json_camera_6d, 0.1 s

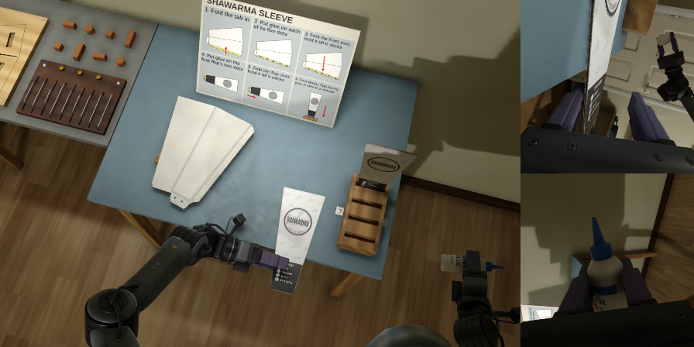R 501 212 1174, 30 -55 78, 16 84 52, 39. L 50 236 1286, 94 31 16, 25 -27 -93, 60. Base. Camera 2091, 0 -35 -94
{"right": {"position": [0.501, 0.212, 1.174], "rotation": [0.940, 0.030, -0.341, 0.163, 0.836, 0.524], "gripper": 0.039}, "left": {"position": [0.050, 0.236, 1.286], "rotation": [0.249, -0.908, 0.336, 0.249, -0.275, -0.929], "gripper": 0.060}, "base": [0.000, 0.000, 0.000]}

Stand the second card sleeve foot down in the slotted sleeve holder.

{"right": {"position": [0.501, 0.212, 1.173], "rotation": [0.940, 0.030, -0.340, 0.163, 0.836, 0.524], "gripper": 0.001}, "left": {"position": [0.049, 0.237, 1.287], "rotation": [0.249, -0.908, 0.336, 0.250, -0.275, -0.928], "gripper": 0.060}, "base": [0.000, 0.000, 0.000]}
